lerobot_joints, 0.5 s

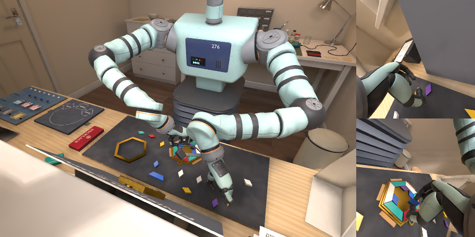R joints 90 39 -88 92 135 -57 -50, 433 21 55, -2 3 -100, -50 86 3, 6, tips 15 25 90, 16 50 91, 5 38 53. L joints 72 43 -65 94 89 -137 172, 570 195 54, 2 3 -100, -51 -86 -4, 15, tips 14 -20 90, 14 -58 91, 5 -37 62. Torso joints 170. Base. Camera 891 210 543, -74 -33 -59, -41 91 1
{"right_j1.pos": 90.1, "right_j2.pos": 38.6, "right_j3.pos": -88.0, "right_j4.pos": 92.5, "right_j5.pos": 135.1, "right_j6.pos": -57.2, "right_j7.pos": -49.8, "right_grip.pos": 7, "right_thumb_x.pos": 15.1, "right_thumb_y.pos": 25.5, "right_thumb_z.pos": 90.2, "right_index_x.pos": 15.5, "right_index_y.pos": 50.1, "right_index_z.pos": 91.4, "right_middle_x.pos": 5.5, "right_middle_y.pos": 37.8, "right_middle_z.pos": 52.5, "left_j1.pos": 72.5, "left_j2.pos": 42.5, "left_j3.pos": -65.4, "left_j4.pos": 94.3, "left_j5.pos": 89.5, "left_j6.pos": -137.3, "left_j7.pos": 171.6, "left_grip.pos": 19, "left_thumb_x.pos": 13.7, "left_thumb_y.pos": -19.9, "left_thumb_z.pos": 90.3, "left_index_x.pos": 14.2, "left_index_y.pos": -58.3, "left_index_z.pos": 91.4, "left_middle_x.pos": 5.1, "left_middle_y.pos": -36.8, "left_middle_z.pos": 62.3, "t1.pos": 170.1, "forward.pos": 0.0, "left.pos": 0.0, "turn_left.pos": 0.0}

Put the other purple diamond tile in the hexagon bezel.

{"right_j1.pos": 88.2, "right_j2.pos": 37.8, "right_j3.pos": -88.2, "right_j4.pos": 91.1, "right_j5.pos": 133.6, "right_j6.pos": -56.3, "right_j7.pos": -50.8, "right_grip.pos": 0, "right_thumb_x.pos": 15.6, "right_thumb_y.pos": 30.7, "right_thumb_z.pos": 88.2, "right_index_x.pos": 16.3, "right_index_y.pos": 44.7, "right_index_z.pos": 89.0, "right_middle_x.pos": 5.5, "right_middle_y.pos": 37.3, "right_middle_z.pos": 53.2, "left_j1.pos": 70.8, "left_j2.pos": 41.1, "left_j3.pos": -65.8, "left_j4.pos": 92.4, "left_j5.pos": 85.5, "left_j6.pos": -134.5, "left_j7.pos": 169.5, "left_grip.pos": 19, "left_thumb_x.pos": 13.5, "left_thumb_y.pos": -19.8, "left_thumb_z.pos": 90.2, "left_index_x.pos": 14.6, "left_index_y.pos": -58.3, "left_index_z.pos": 91.3, "left_middle_x.pos": 5.1, "left_middle_y.pos": -36.8, "left_middle_z.pos": 61.9, "t1.pos": 170.1, "forward.pos": 0.1, "left.pos": -0.2, "turn_left.pos": 0.0}
